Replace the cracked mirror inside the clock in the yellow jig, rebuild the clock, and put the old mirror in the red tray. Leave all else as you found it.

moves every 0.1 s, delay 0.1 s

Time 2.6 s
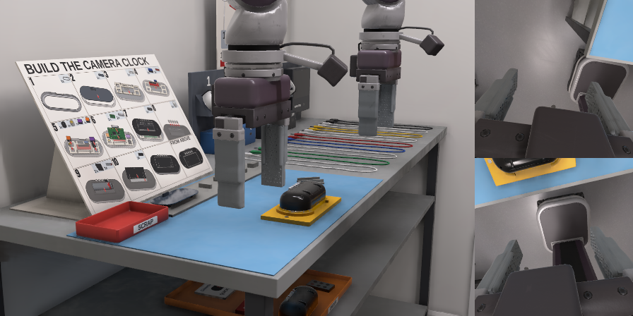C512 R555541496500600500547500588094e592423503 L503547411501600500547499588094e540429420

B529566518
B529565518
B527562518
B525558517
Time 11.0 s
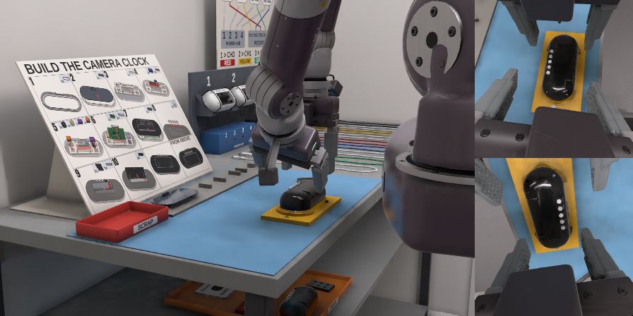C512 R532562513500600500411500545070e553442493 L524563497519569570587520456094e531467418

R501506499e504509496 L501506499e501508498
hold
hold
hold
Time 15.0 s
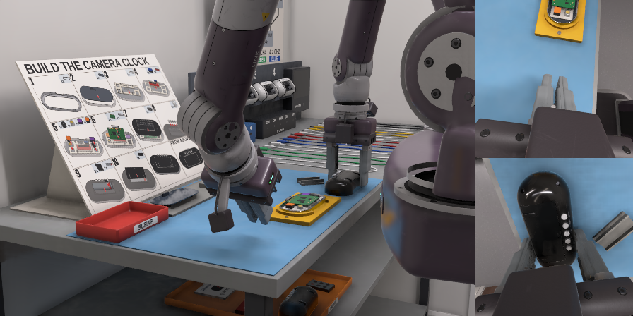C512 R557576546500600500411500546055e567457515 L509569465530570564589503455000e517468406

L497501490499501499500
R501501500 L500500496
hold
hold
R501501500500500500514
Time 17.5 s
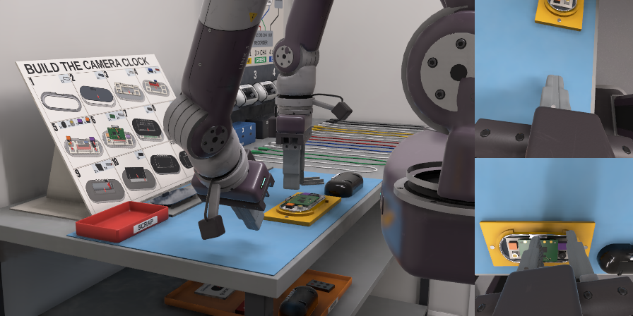C512 R525569514500600501532499595034e550450494 L507570461532571563589500454000e515468404

R492506490499511500500
R497506496499504501500
R499503499500501501500
R501500499
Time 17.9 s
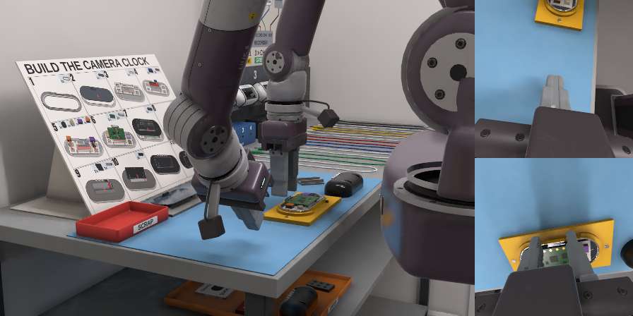C512 R522571511500600500546500589034e546452492 L507570461532571563589500454000e515468404

hold
hold
R500501500500500500497
R500503501
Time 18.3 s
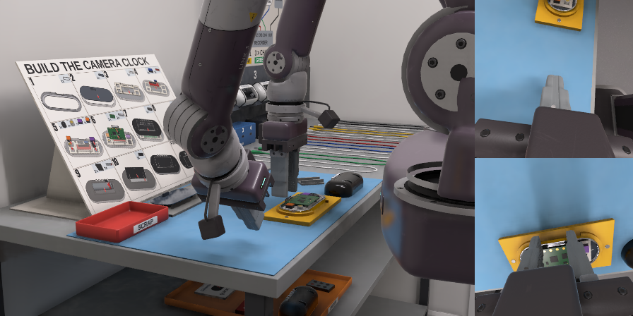C512 R522572511500600500546500589034e546452492 L507570461532571563589500454000e515468404

R500504501500501500500
R501504500
R501503499
hold
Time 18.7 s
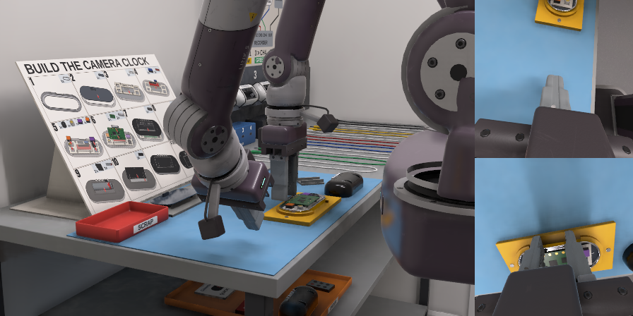C512 R522574511500600500547500588031e545453493 L507570461532571563589500454000e515468404

R500500499
R500500499500500501491
hold
R501499499500500500500
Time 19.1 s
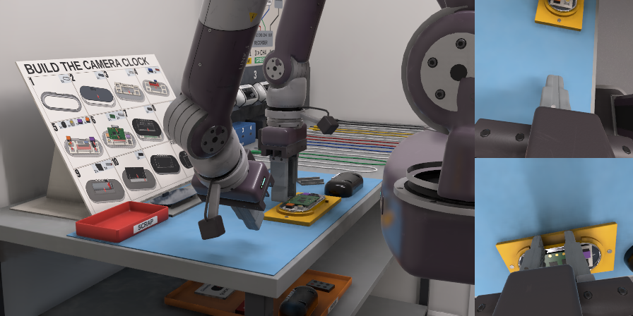C512 R522574511500600500547500589025e545454494 L507570461532571563589500454000e515468404

hold
hold
R501496499
R500494500
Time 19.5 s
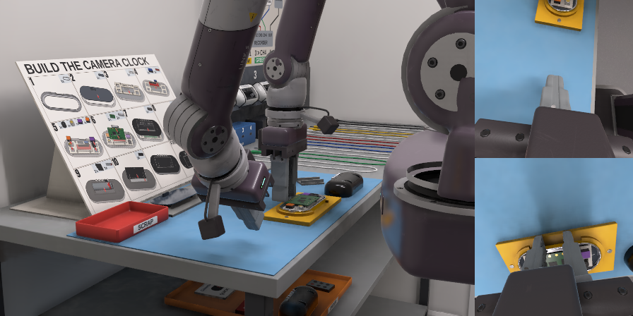C512 R522574511500600500546500589025e545454494 L507570461532571563589500454000e515468404

R498495501
R495498501500499500500
R496503501
R498507501
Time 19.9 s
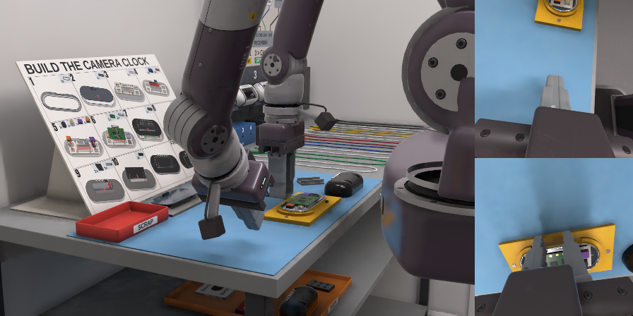C512 R520573512500600500546500589025e545453493 L507570461532571563589500454000e515468404

R499506500
R500503499
hold
hold
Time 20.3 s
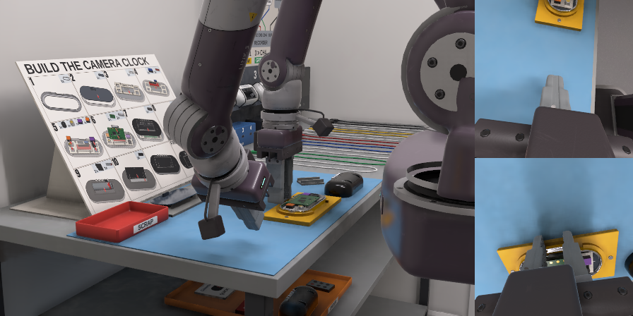C512 R520575512500600500546500589025e543455494 L507570461532571563589500454000e515468404

R500499500500500500515
R500499500500500500503
hold
R501493499
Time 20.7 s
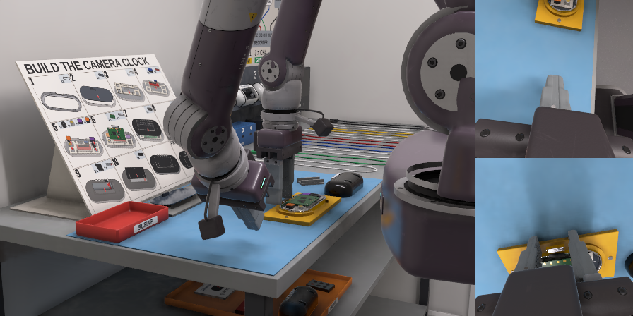C512 R520575512500600500546500589028e543455494 L507570461532571563589500454000e515468404

R501487499500499500500
R502487498500493500500
R504491497500484500521
R507495497500472500500
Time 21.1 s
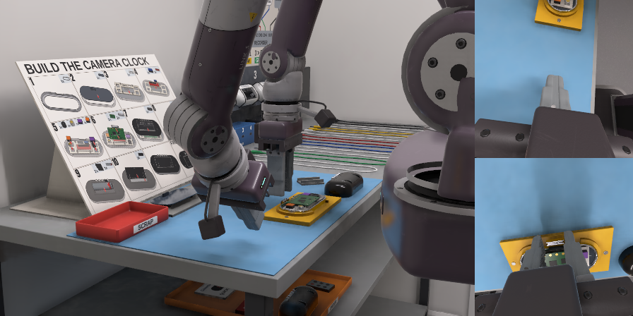C512 R520571512500600500539500592028e545453493 L507570461532571563589500454000e515468404

R510498495500461500500
R511499494501453500500
R512499494501449500500
R512498494500448500500
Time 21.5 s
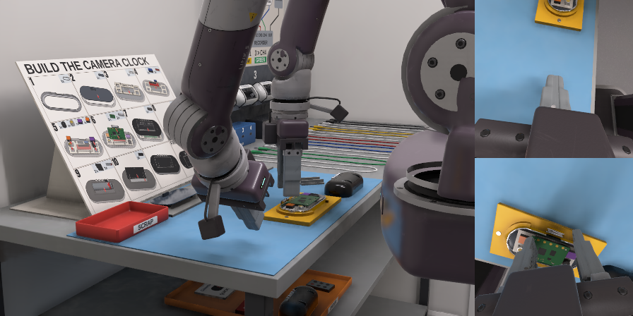C512 R524570510500600500481500598049e547451492 L507570461532571563589500454000e515468404

R513499493500449500500
R511499494500454500500
R509499495500462500500
R506500497500474500500
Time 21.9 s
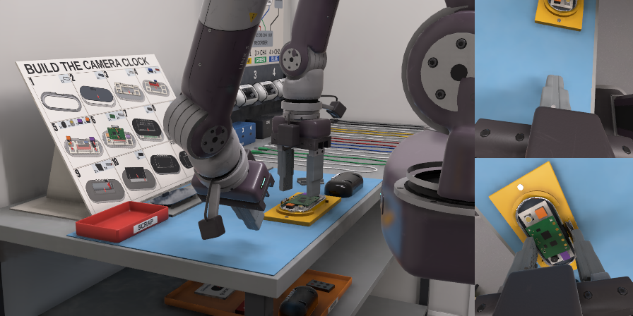C512 R529570508500600500422500562049e550449491 L507570461532571563589500454000e515468404

R504501498501486500500
R502501499501494500500
R501500499500498500500
R501499499
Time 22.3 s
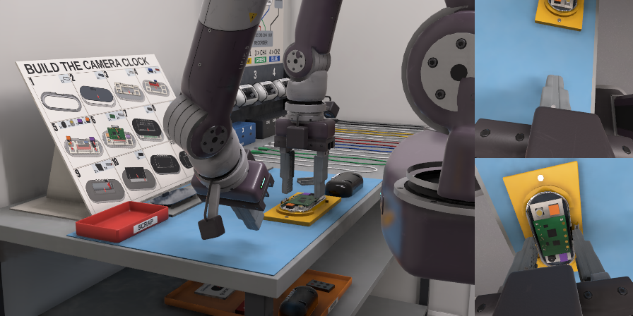C512 R530571507500600500411500546049e550449490 L507570461532571563589500454000e515468404

hold
R501499499500500500496
R501502499
R501504498
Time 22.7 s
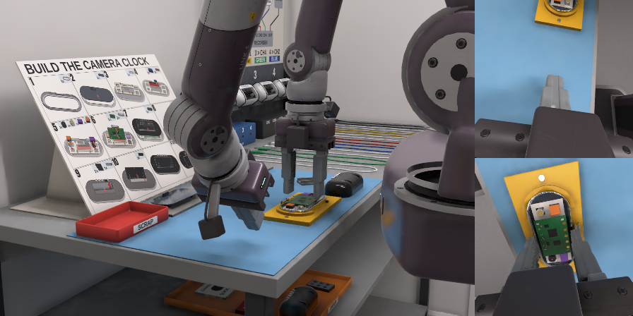C512 R530571507500600500411500546045e550449491 L507570461532571563589500454000e515468404

R500506499
R501505499
R501503499
R501501499
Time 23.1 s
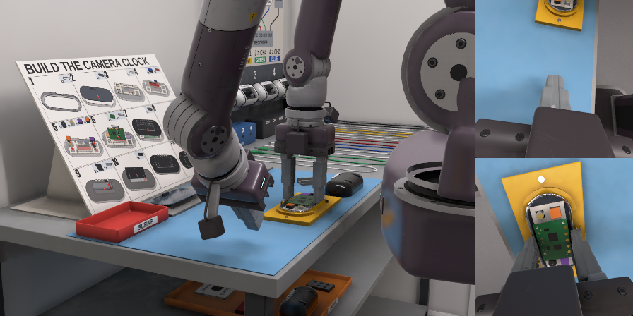C512 R530573507500600500411500546045e549451492 L507570461532571563589500454000e515468404

hold
Re494499502
R500499499501500500489
hold
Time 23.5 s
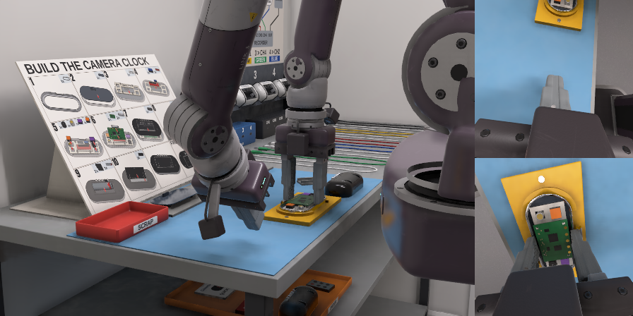C512 R530574507500600500411500546045e548451492 L507570461532571563589500454000e515468404

R501499499500500500500
hold
R501498499500500500493
R501494499
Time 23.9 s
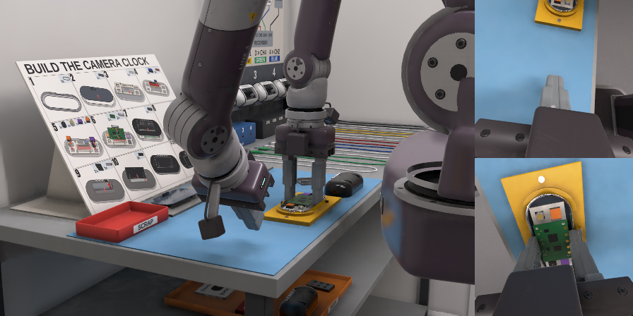C512 R530574507500600500411500546041e548451492 L507570461532571563589500454000e515468404

R500489498
R498489493
R494492486
R488495474
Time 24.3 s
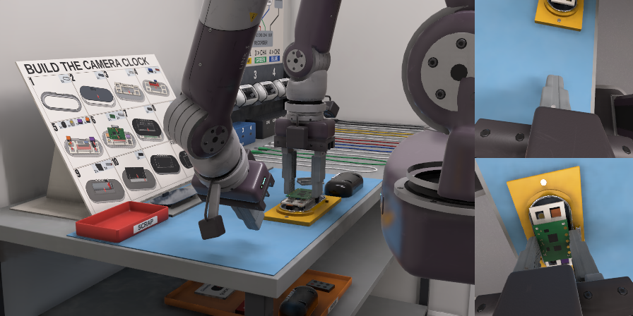C512 R529570505500600501411500546041e550449490 L507570461532571563589500454000e515468404

R483497463
R480499453
R478500448
R479499451
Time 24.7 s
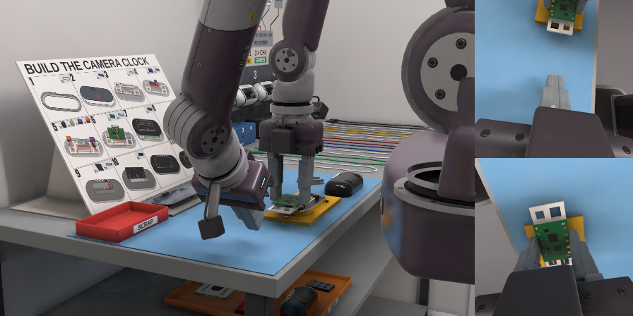C512 R522570489500600502411500546041e546448480 L507570461532571563589500454000e515468404

R482500457
R487506470
R493513482
R497515492
